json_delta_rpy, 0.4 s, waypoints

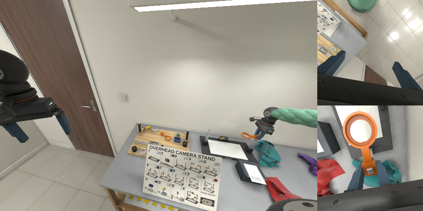R 477 -909 195, 0 1 -100, 86 -51 0, 27. L 499 252 538, 0 0 -100, 0 100 0, 110. Base. Camera 146 -30 796, 83 -25 -50, -29 -96 0

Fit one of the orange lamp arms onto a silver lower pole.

{"right": {"position": {"x": 0.7, "y": 0.5, "z": -11.0}, "grip": 0.00}, "left": {"rotation": {"roll": -0.1, "pitch": 0.0, "yaw": 0.0}}}
